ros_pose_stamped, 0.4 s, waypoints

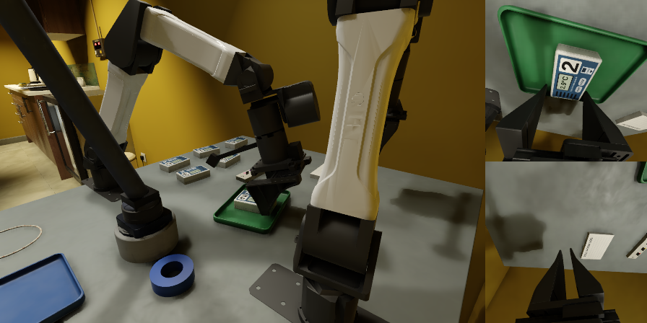R 399 -254 907, 18 8 -98, -30 95 3, 15. L 211 -111 823, 9 -27 -96, 97 26 1, 66. Camera -170 -369 1094, 71 60 -36, 64 -77 -4
right_pose: {position: {x: 0.3986, y: -0.2541, z: 0.9073}, orientation: {x: -0.151, y: 0.984, z: 0.028, w: 0.095}}
right_gripper: {position: 0.0150}
left_pose: {position: {x: 0.2112, y: -0.1111, z: 0.8231}, orientation: {x: 0.602, y: 0.785, z: -0.081, w: 0.117}}
left_gripper: {position: 0.0656}

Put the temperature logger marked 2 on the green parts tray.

right_pose: {position: {x: 0.3986, y: -0.2541, z: 0.9073}, orientation: {x: -0.150, y: 0.984, z: 0.028, w: 0.095}}
left_pose: {position: {x: 0.2089, y: -0.1050, z: 0.8355}, orientation: {x: 0.604, y: 0.787, z: -0.072, w: 0.102}}
